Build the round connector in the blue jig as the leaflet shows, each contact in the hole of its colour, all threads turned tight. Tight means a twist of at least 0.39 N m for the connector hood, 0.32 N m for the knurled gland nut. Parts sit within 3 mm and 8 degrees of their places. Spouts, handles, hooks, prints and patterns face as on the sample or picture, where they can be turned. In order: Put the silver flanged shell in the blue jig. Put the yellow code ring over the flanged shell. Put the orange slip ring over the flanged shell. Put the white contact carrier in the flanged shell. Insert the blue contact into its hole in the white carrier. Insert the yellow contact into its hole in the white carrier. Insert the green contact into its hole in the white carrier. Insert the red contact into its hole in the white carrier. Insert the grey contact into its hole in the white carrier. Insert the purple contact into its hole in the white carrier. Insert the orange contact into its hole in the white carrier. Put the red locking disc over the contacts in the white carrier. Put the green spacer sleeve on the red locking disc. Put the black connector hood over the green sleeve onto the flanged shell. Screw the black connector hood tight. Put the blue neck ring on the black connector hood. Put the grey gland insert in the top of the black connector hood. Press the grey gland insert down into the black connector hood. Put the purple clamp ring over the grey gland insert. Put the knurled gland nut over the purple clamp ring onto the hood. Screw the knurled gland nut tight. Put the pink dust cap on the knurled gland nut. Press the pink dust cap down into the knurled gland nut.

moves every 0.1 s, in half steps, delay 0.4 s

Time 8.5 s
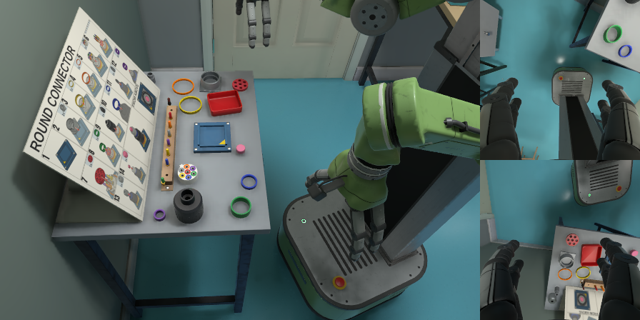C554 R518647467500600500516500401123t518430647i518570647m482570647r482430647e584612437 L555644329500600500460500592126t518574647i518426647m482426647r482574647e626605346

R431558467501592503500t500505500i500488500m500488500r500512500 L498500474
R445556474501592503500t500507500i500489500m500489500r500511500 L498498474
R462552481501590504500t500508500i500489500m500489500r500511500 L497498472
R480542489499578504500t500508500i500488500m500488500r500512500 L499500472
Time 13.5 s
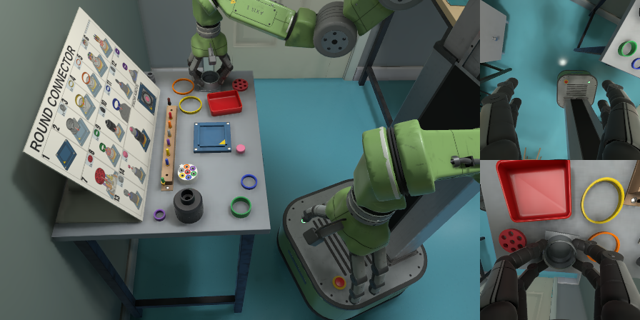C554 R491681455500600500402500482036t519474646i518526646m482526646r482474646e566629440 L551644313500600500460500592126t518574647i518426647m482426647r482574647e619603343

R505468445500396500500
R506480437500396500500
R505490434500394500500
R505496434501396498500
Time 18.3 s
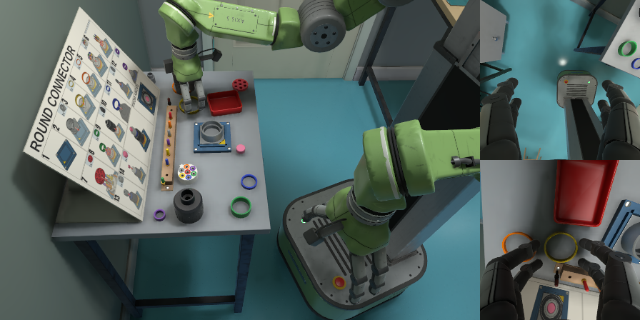C554 R478681434500600500535500406060t518462646i518538647m482538647r482462646e555622436 L551644313500600500460500592126t518574647i518426647m482426647r482574647e619603343

R505516497
R505520497
R503516499
R502510501
hold
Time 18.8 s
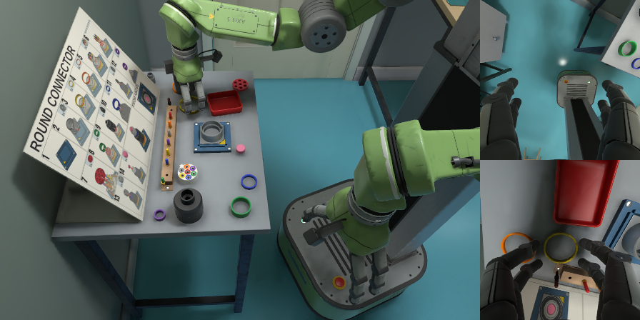C554 R478682434500600500535500406060t518462646i518538647m482538647r482462646e556622435 L551644313500600500460500592126t518574647i518426647m482426647r482574647e619603343

hold
Rt500503500i500497500m500497500r500503500
R502502501t500505500i500495500m500495500r500505500
hold
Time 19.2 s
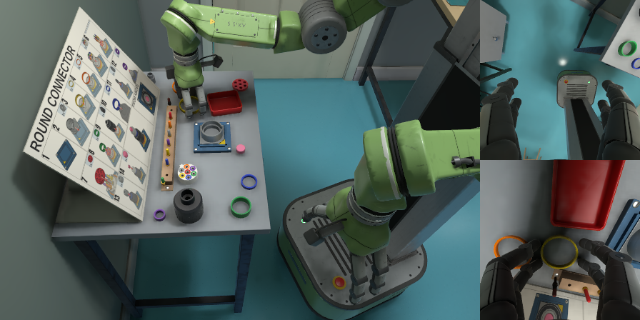C554 R479685433500600500535500406060t518462646i518538646m482538646r482462646e556623435 L552644313500600500460500592126t518574647i518426647m482426647r482574647e619603343

Rt500505500i500495500m500495500r500505500
Rt500504500i500495500m500495500r500505500
Rt500504500i500495500m500495500r500505500
Rt500499500i500495500m500500501r500505500
Rt500501500i500498500m500498500r500502500
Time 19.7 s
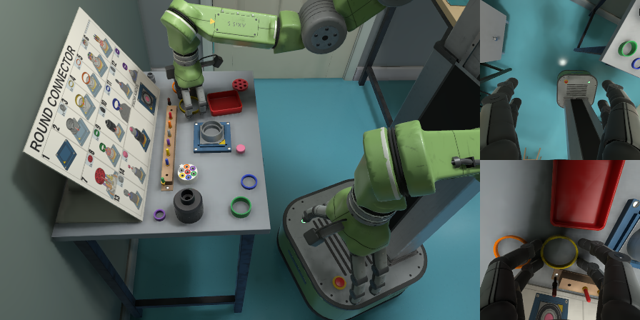C554 R479685433500600500535500406053t518466646i518535646m482535646r482465646e556623435 L551644313500600500460500592126t518574647i518426647m482426647r482574647e619603343

Rt500505499i500493499m500492499r500506499
Rt500508499i500490498m500489498r500510498
Ri500489498m500489498
Rr500510498
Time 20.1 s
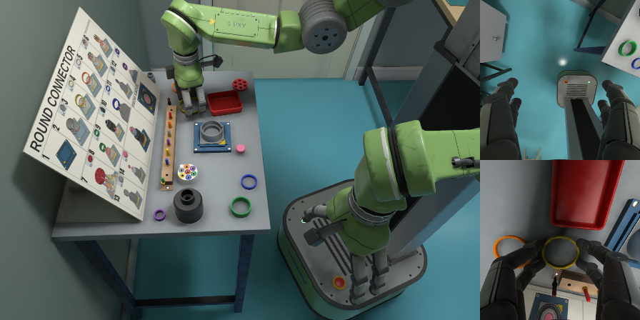C554 R479685433500600500535500406048t518468646i518533646m482534647r482468646e556623435 L551644313500600500460500592126t518574647i518426647m482426647r482574647e619603343

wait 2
R501498503i500491498
R501494503
R502488501
R503482499
R506474494
R511466485
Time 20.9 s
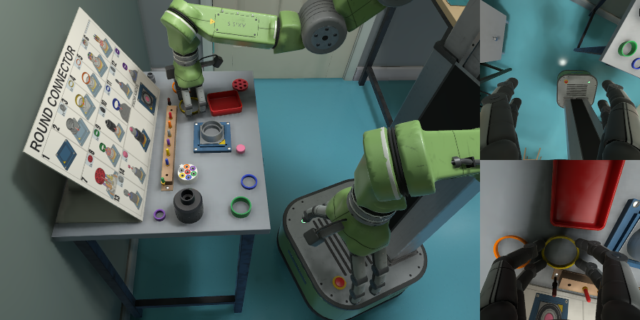C554 R479685434500600500535500406046t518470646i518532646m482533646r482469646e556623435 L551644313500600500460500592126t518574647i518426647m482426647r482574647e619603343

R525458462
R539454437500498500500
R549458419
R552464412
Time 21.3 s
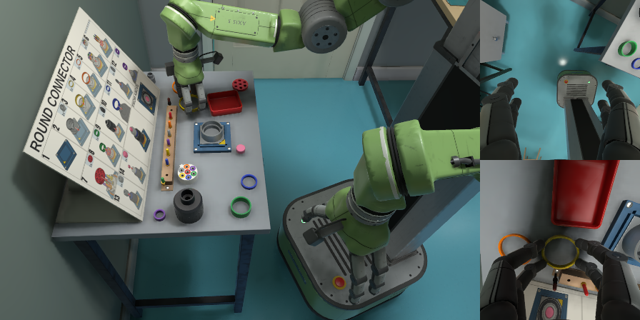C554 R479681433500600500535500406046t518470647i518532646m482533646r482469646e556622435 L551644313500600500460500592126t518574647i518426647m482426647r482574647e619603343

R547480421
R538494435
R526510458
R513520481
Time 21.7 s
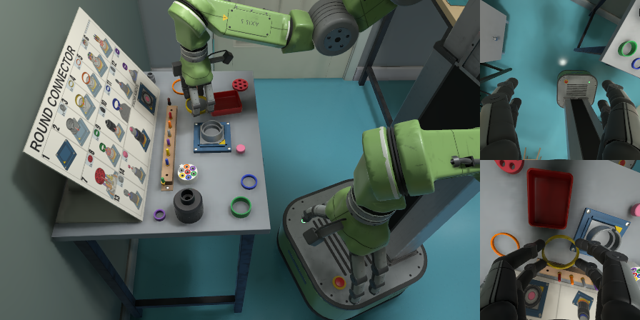C554 R486672421499600500536501407046t518470647i518531646m482533646r482469646e562622432 L551644313500600500460500592126t518574647i518426647m482426647r482574647e619603343

R504516495498498499500
R503506499
hold
hold
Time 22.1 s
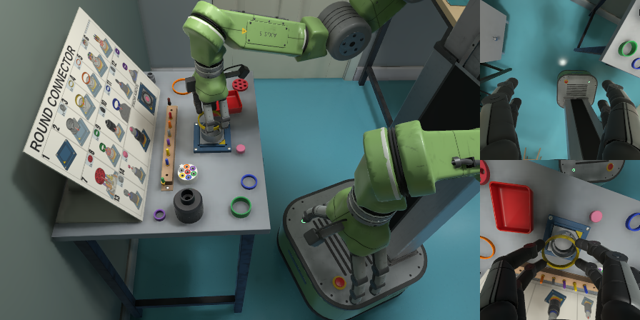C554 R494671407500600501536501407046t518470647i518531646m482533646r482469646e567623430 L551644313500600500460500592126t518574647i518426647m482426647r482574647e619603343

hold
R502504501
R503510499
R503516499
R502520501
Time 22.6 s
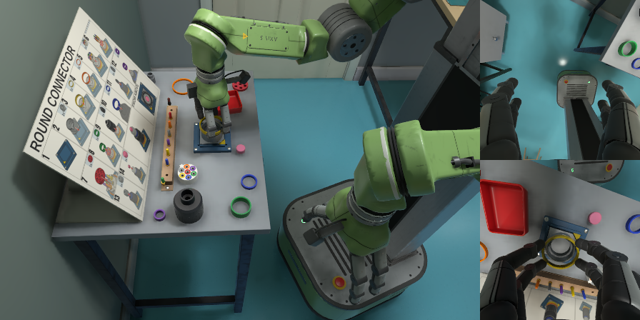C554 R495673406500600500537500407046t518470647i518531646m482533646r482469646e567623430 L551644313500600500460500592126t518574647i518426647m482426647r482574647e619603343

R501522503
R502522501
R502518501
R500514500
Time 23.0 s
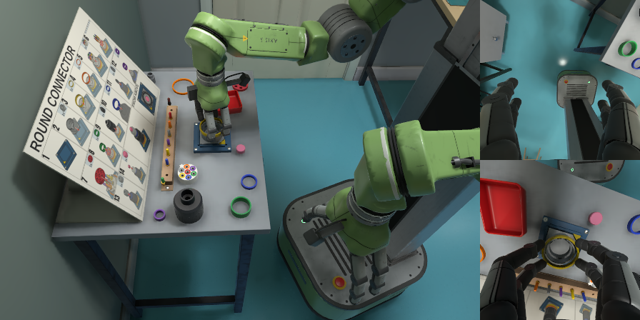C554 R495675406500600500537500407046t518470647i518531646m482533646r482469646e567624430 L551644313500600500460500592126t518574647i518426647m482426647r482574647e619603343

hold
R502502501
hold
hold
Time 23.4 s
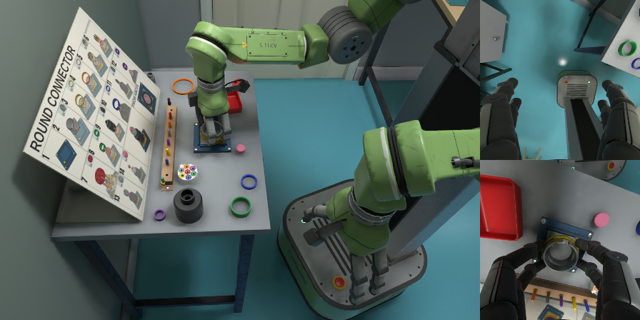C554 R495680406500600500537500407046t518470647i518531646m482533646r482469646e568625430 L551644313500600500460500592126t518574647i518426647m482426647r482574647e619603343

R502500501t500503499i500495499m500495499r500505499
Rt500499500i500500501m500499500r500501500
Ri500501500m500501500r500499500
R504498501t500498500i500502500m500502500r500498500
R503496503t500498500i500502500m500502500r500498500
R501490503t500497500i500503500m500503500r500497500
R500476500t500494500i500505500m500505500r500495500
R499464502t500495500i500504500m500503500
